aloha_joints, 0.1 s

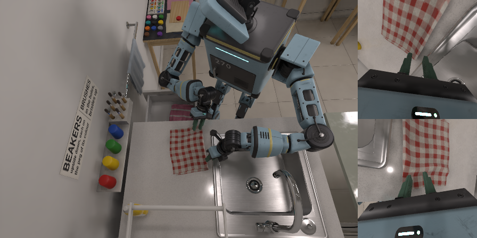R joints 62 13 -68 119 21 -107 15, 420 1 970, 56 7 -83, 74 -49 46, 29. L joints 93 45 -90 105 70 -61 -59, 524 154 975, 35 -28 -90, -75 49 -44, 28. Torso joints 494. Base. Camera 770 278 1975, -30 -35 -89, -60 79 -11
[1.630, 0.779, -1.570, 1.840, 1.225, -1.068, -1.036, 0.26, 1.078, 0.224, -1.195, 2.068, 0.360, -1.866, 0.256, 0.26, 0.494, 0.000, 0.000, 0.000]

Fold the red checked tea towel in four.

[1.649, 0.752, -1.559, 1.845, 1.238, -1.155, -0.888, 0.26, 1.106, 0.276, -1.117, 2.034, 0.519, -1.774, 0.110, 0.26, 0.494, 0.000, 0.000, 0.000]
